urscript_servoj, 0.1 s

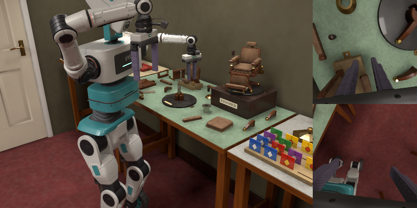R joints 153 37 -122 94 -43 99 -133, 388 -208 390, 0 0 -100, 0 -100 0, 128. L joints 89 115 -91 105 90 -88 -41, 227 603 97, 0 -1 -100, -51 -86 0, 32. Torso joints 387. Base. Camera 1017 -1180 753, -47 78 -40, 86 50 -4
servoj([2.6661, 0.6458, -2.1272, 1.6455, -0.7474, 1.7283, -2.3202]) # right
rq_move(0) # right
servoj([1.5527, 2.0117, -1.5810, 1.8289, 1.5768, -1.5428, -0.7175]) # left
rq_move(191) # left
set_torso([0.387])
set_base([0.000, 0.000, 0.0000])

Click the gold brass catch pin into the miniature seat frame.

servoj([2.6670, 0.6464, -2.1273, 1.6464, -0.7474, 1.7288, -2.3200]) # right
servoj([1.5397, 1.9847, -1.5914, 1.7289, 1.5731, -1.5148, -0.6770]) # left
